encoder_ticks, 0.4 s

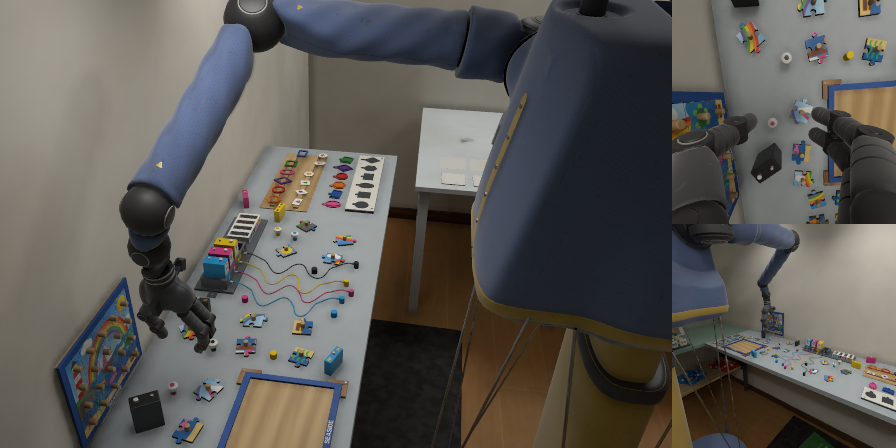R joints 98 -3 -128 82 -63 14 1, 741 104 950, -3 -19 -98, -99 12 1, 70, tips 0 -47 177, 15 46 178, -15 46 178. Torso joints 883. Base. Camera 265 1012 1842, 14 -84 -53, -99 -17 1
3159,2009,593,2983,1326,2205,2063,70,0,-47,177,15,46,178,-15,46,178,883,0,0,2048

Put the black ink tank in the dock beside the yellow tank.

3133,1902,599,2869,1294,2170,1739,71,0,-47,177,15,46,178,-15,46,178,883,0,0,2048
